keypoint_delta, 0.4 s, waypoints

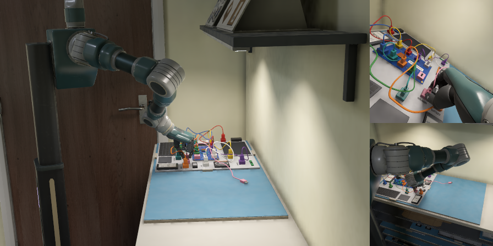R -11 539 1733, 9 99 14, 99 -10 8, 1, tips 16 37 124, 16 61 125, 6 45 62, -10 43 56, -22 42 51. Camera 593, -1 23 97, 100 3 0

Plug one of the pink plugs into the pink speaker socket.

R502508499499500499490502498t503533483i506466483m500500500r500500500l500500500
